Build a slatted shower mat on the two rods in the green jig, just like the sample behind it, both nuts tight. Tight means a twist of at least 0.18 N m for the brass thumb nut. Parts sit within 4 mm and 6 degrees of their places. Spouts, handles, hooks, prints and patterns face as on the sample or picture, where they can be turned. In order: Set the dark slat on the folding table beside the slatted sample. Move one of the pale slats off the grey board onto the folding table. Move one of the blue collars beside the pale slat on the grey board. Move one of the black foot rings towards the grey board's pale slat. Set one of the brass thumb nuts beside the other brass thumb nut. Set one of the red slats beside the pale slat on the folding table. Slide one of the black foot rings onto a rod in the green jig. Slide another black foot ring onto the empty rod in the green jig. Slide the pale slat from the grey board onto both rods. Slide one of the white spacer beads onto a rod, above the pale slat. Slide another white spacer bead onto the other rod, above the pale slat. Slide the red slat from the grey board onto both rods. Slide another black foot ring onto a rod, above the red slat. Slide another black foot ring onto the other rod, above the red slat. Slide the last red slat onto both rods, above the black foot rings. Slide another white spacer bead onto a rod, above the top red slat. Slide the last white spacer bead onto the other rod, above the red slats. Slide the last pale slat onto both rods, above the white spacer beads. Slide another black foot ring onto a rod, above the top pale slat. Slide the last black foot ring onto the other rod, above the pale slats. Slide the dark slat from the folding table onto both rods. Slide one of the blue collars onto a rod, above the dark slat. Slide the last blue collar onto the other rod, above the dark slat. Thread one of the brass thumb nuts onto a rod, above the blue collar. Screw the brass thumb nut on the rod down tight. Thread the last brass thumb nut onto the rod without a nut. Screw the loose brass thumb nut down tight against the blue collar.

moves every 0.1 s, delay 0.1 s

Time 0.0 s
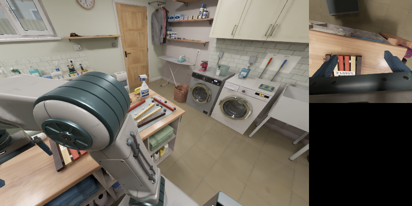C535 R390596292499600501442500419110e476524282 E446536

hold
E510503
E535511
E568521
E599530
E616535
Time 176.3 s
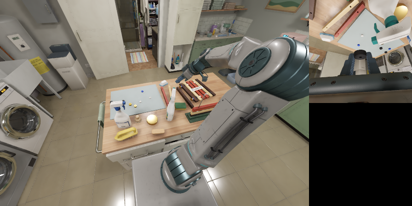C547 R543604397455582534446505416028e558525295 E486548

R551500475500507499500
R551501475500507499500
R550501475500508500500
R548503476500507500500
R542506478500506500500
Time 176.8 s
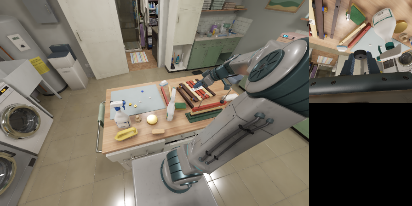C547 R570604383461583541435506425028e557523286 E486548

R529511486500504499500
R514514493500503499500
R505510498
R501504499500500500500
hold
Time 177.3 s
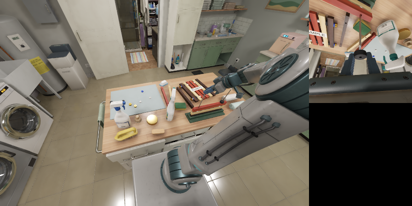C547 R583608376464583543430506429028e560524283 E486548

hold
hold
R499501501
R500503501
R500505501
R500506500
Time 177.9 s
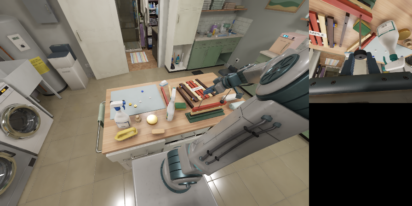C547 R583609376464583543430506429028e561524284 E486548

R499506500
R499505500
R499505500
R499505500
R499506500
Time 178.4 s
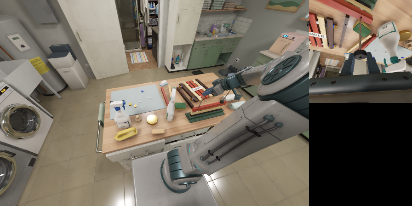C547 R583612376464583543430507429028e562525284 E486548

R499506500
hold
hold
hold
R499509500499500503500e513506499
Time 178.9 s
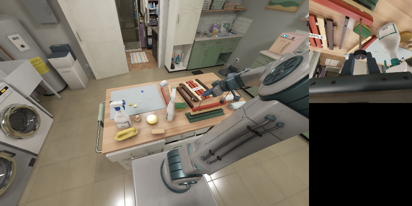C547 R583614376464583543430507429028e564525284 E486548

R500520500499500505500
R500530500499500505500
R500535500499500503500
R500539500
R500542500500500501500
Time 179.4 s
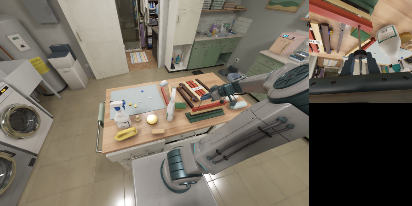C547 R583626376459581542430501429028e574530286 E486548

R500539500
R500534500
R499524500
R499515500
R500507500
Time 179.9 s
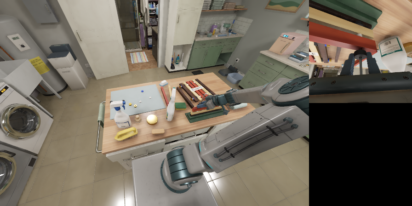C547 R583644376458580542430501429028e586539290 E486548

hold
hold
hold
R500500500500500500510
R500500500500500500508
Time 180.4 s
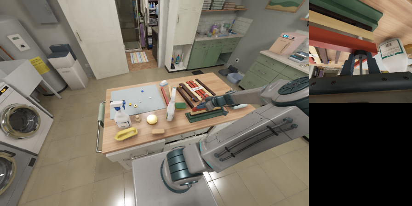C547 R583646376458581542430501429028e587540290 E486548

hold
hold
R504498497
R511494490
R520484491499501499500
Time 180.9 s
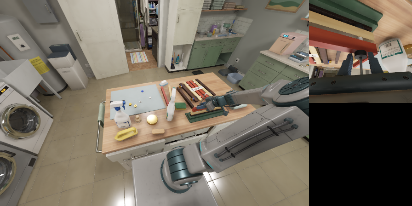C547 R584646375458581542430501429036e587539290 E486548

R526472501497503498500
R527464513494505497500
R526461520493506497500
R516462526493508496500
R501465531492509495500
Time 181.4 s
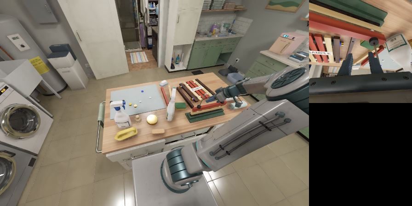C547 R597629379465586538424498435036e580535291 E486548

R483473534491509495500
R469482533492508496500
R461490530493507497500
R456494527494506497500
R454498526495505497500
